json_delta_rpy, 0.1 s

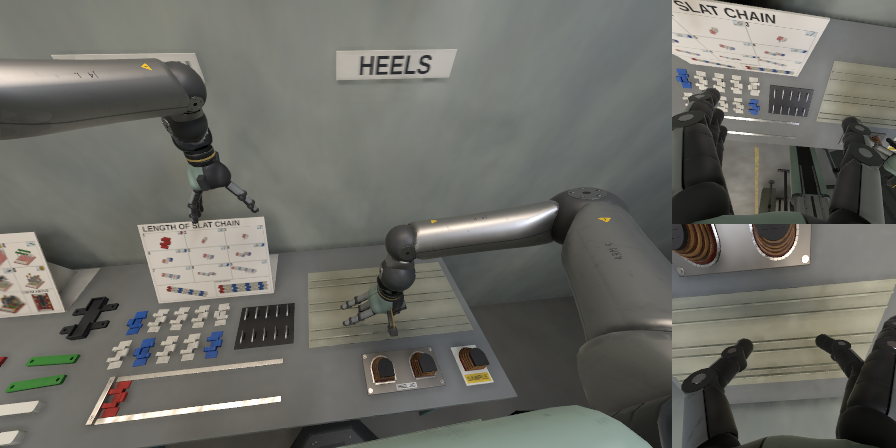R 411 -179 945, 7 1 -100, 4 100 2, 69, tips 0 -44 145, 23 101 131, 0 43 146, -23 103 129. L 640 221 1197, 0 0 -100, 0 -100 0, 126, tips 0 76 145, 23 -74 147, 0 -74 147, -23 -74 147. Base. Camera 138 -12 1593, 71 -10 -69, -14 -99 0

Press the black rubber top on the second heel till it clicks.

{"right": {"position": {"x": 5.8, "y": 0.8, "z": 2.2}}}
